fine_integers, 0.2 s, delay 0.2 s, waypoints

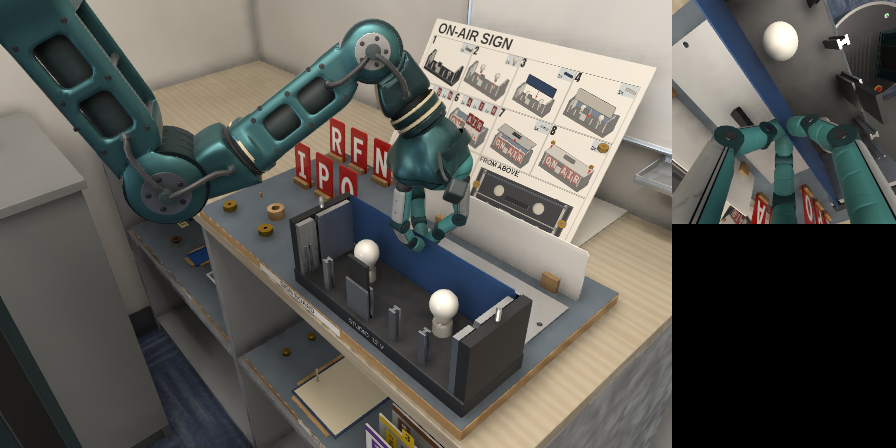R 480 -93 133, -3 -1 -100, -75 66 1, 0, tips 0 -6 151, 9 5 151, -6 3 151. Base. Camera 201 -598 555, 25 78 -57, 94 -34 -6
47996,-9278,13325,12904,-28338,-44,0,0,-634,15126,929,536,15139,-570,329,15127,0,0,0

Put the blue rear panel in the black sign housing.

48003,-9281,12517,12847,-28478,-140,1311,0,1081,14029,-1362,-801,13497,1557,-929,13427,9,0,0
